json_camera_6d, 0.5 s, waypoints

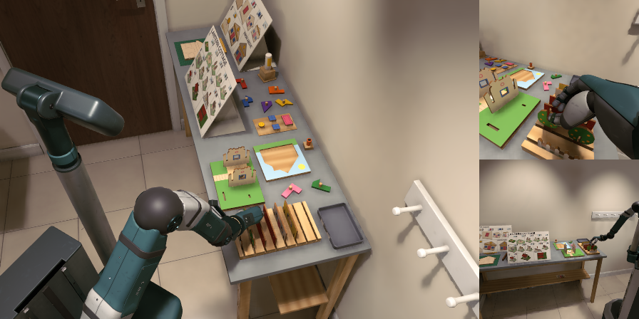R 26 181 1394, -9 8 99, 96 -25 11, 15, tips 15 32 124, 21 61 126, 4 61 125. Base. Camera 2072, 1 -65 -76
{"arm": {"position": [0.026, 0.181, 1.394], "rotation": [-0.259, -0.964, 0.054, 0.961, -0.252, 0.112], "gripper": 0.015, "thumb": [0.015, 0.032, 0.124], "index": [0.021, 0.061, 0.126], "middle": [0.004, 0.061, 0.125]}, "base": [0.000, 0.000, 0.000]}

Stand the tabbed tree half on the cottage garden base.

{"arm": {"position": [0.027, 0.203, 1.420], "rotation": [-0.253, -0.966, 0.052, 0.963, -0.246, 0.113], "gripper": 0.014, "thumb": [0.015, 0.032, 0.124], "index": [0.021, 0.061, 0.126], "middle": [0.004, 0.062, 0.125]}, "base": [0.000, 0.000, 0.000]}
